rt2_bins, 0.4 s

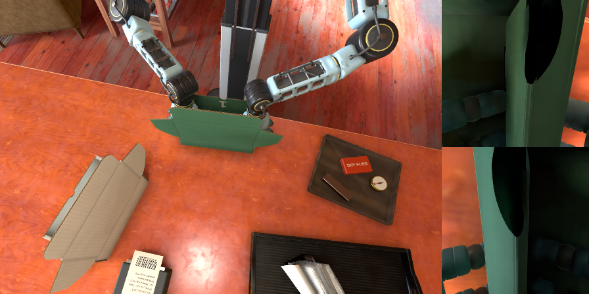R 458 -121 -2, 1 -8 -100, -9 99 -8, 8, tips 18 -8 105, 19 16 106, -19 16 106, -19 -8 105. L 435 127 -4, -1 10 -99, -11 99 10, 3, tips 19 8 107, 19 -12 107, -19 -12 106, -19 7 106. Base. Camera 826 76 744, -38 -7 -92, -22 98 2

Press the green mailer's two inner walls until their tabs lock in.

0 128 128 123 127 128 127 255 128 130 128 128 126 127 128 125 127 128 130 128 128 128 128 128 128 128 255 128 128 128 128 128 128 128 128 128 128 128 128 128 128 128
